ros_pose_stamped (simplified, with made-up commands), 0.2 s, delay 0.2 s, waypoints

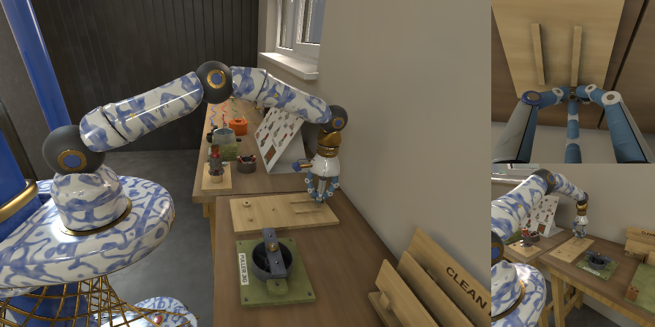R 667 125 30, 0 0 -100, 35 94 0, 15, tips 0 -16 146, 13 6 146, -14 8 147. Base. Camera 400 -502 479, 5 89 -46, 100 -5 0
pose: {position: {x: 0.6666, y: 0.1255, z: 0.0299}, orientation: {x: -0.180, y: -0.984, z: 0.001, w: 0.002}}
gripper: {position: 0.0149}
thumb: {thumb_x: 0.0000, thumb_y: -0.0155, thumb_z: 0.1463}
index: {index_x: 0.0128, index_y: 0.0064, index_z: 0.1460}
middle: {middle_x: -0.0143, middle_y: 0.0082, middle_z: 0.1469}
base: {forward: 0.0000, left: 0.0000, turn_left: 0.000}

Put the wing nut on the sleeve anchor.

pose: {position: {x: 0.6521, y: 0.1066, z: 0.0915}, orientation: {x: -0.123, y: -0.992, z: 0.000, w: 0.001}}
gripper: {position: 0.0005}
thumb: {thumb_x: 0.0000, thumb_y: -0.0111, thumb_z: 0.1448}
index: {index_x: 0.0068, index_y: 0.0044, index_z: 0.1430}
middle: {middle_x: -0.0067, middle_y: 0.0040, middle_z: 0.1433}
base: {forward: 0.0000, left: 0.0001, turn_left: 0.000}
